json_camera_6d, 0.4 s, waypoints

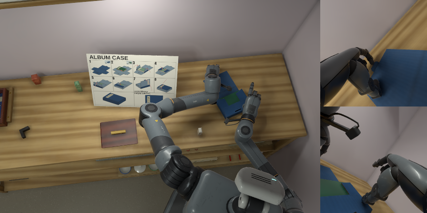R 449 -57 1478, 30 -44 85, 22 -83 -51, 61, tips 17 -4 123, 29 103 124, 6 44 75, -13 40 67. L 281 -156 1602, 1 25 97, -18 95 -24, 28, tips 17 -16 108, 27 -77 109, 6 -44 75, -13 -41 67. Base. Camera 2209, 0 -38 -93
{"right": {"position": [0.449, -0.057, 1.478], "rotation": [-0.929, -0.339, 0.149, 0.221, -0.831, -0.510], "gripper": 0.061, "thumb": [0.017, -0.004, 0.123], "index": [0.029, 0.103, 0.124], "middle": [0.006, 0.044, 0.075], "ring": [-0.013, 0.040, 0.067]}, "left": {"position": [0.281, -0.156, 1.602], "rotation": [0.984, 0.169, -0.051, -0.176, 0.954, -0.244], "gripper": 0.028, "thumb": [0.017, -0.016, 0.108], "index": [0.027, -0.077, 0.109], "middle": [0.006, -0.044, 0.075], "ring": [-0.013, -0.041, 0.067]}, "base": [0.000, 0.000, 0.000]}

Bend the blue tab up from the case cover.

{"right": {"position": [0.449, -0.057, 1.481], "rotation": [-0.929, -0.338, 0.150, 0.218, -0.829, -0.515], "gripper": 0.066, "thumb": [0.019, -0.009, 0.122], "index": [0.029, 0.105, 0.124], "middle": [0.006, 0.044, 0.075], "ring": [-0.013, 0.040, 0.066]}, "left": {"position": [0.287, -0.146, 1.600], "rotation": [0.983, 0.176, -0.056, -0.185, 0.945, -0.271], "gripper": 0.026, "thumb": [0.017, -0.016, 0.108], "index": [0.027, -0.073, 0.108], "middle": [0.006, -0.044, 0.075], "ring": [-0.013, -0.040, 0.066]}, "base": [0.000, 0.000, 0.000]}
